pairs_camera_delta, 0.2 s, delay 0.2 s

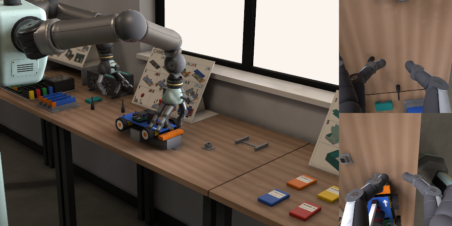R 19 42 1995, 0 94 33, -73 22 -64, 25, tips 0 -22 144, 23 102 129, 0 21 147, -23 101 131. L -273 -98 2464, 8 97 21, -85 18 -50, 36, tips 0 28 145, 23 -100 132, 0 -26 147, -23 -96 135. Base. Camera 1623, 0 -94 -33

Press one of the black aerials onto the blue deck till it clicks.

R: position x=+0 y=+0 z=+0 grip=+1 thumb thumb_x=+0 thumb_y=+0 thumb_z=+0 index index_x=+0 index_y=+0 index_z=+0 middle middle_x=+0 middle_y=+0 middle_z=+0 ring ring_x=+0 ring_y=+2 ring_z=-2 | L: position x=-62 y=-3 z=+77 rotation rx=+4.1 ry=+1.2 rz=+3.3 grip=+1 thumb thumb_x=+0 thumb_y=+0 thumb_z=+0 index index_x=+0 index_y=-3 index_z=-3 middle middle_x=+0 middle_y=+0 middle_z=+0 ring ring_x=+0 ring_y=-4 ring_z=-4 | base forward=+0 left=+0 turn_left=+0.0
